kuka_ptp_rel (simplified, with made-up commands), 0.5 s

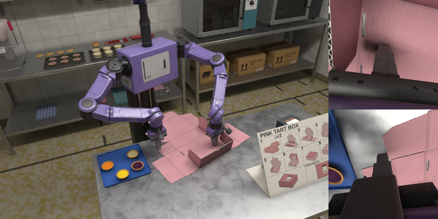R joints 60 60 95 118 -84 -95 -84, 404 -209 892, 0 1 -100, 12 99 1, 0. L joints 88 13 59 68 -60 -70 -109, 554 75 855, 0 0 -100, -2 -100 0, 0. Torso joints 839. Base. Camera 1355 -784 1838, -70 47 -54, 59 81 -7

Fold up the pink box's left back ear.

R: PTP_REL {A1 -3.36, A2 -0.66, A3 -1.08, A4 -2.52, A5 -5.23, A6 4.59, A7 -3.89}
L: PTP_REL {A1 -0.07, A2 -0.01, A3 -0.02, A4 -0.03, A5 -0.07, A6 0.08, A7 -0.02}
